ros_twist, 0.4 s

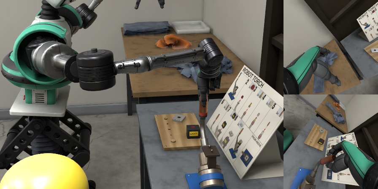R 537 -272 270, 3 2 -100, 21 98 2, 18, tips 15 28 125, 23 61 126, 5 60 125, -11 43 56, -22 42 51. L 434 401 463, 0 0 -100, -100 0 0, 96, tips 15 12 123, 21 -106 124, 4 -106 125, -13 -107 122, -28 -104 102. Base. Camera 243 -1446 777, 7 92 -38, 100 -9 -2

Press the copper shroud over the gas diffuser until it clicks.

right_twist: {linear: {x: 0.000, y: 0.000, z: 0.013}, angular: {x: 0.01, y: 0.00, z: 0.09}}
right_gripper: {position: 0.021}
right_thumb: {thumb_x: -0.007, thumb_y: -0.073, thumb_z: 0.025}
right_index: {index_x: 0.005, index_y: 0.039, index_z: 0.013}
right_middle: {middle_x: -0.002, middle_y: 0.038, middle_z: 0.016}
right_ring: {ring_x: 0.000, ring_y: 0.000, ring_z: 0.000}
right_little: {little_x: 0.000, little_y: 0.000, little_z: 0.000}
left_twist: {linear: {x: 0.000, y: 0.000, z: 0.000}, angular: {x: 0.00, y: 0.00, z: 0.00}}
left_gripper: {position: 0.096}
left_thumb: {thumb_x: 0.000, thumb_y: 0.000, thumb_z: 0.000}
left_index: {index_x: 0.000, index_y: 0.000, index_z: 0.000}
left_middle: {middle_x: 0.000, middle_y: 0.000, middle_z: 0.000}
left_ring: {ring_x: 0.000, ring_y: 0.000, ring_z: 0.000}
left_little: {little_x: 0.000, little_y: 0.000, little_z: 0.000}
cmd_vel: {linear: {x: 0.000, y: 0.000}, angular: {z: 0.000}}
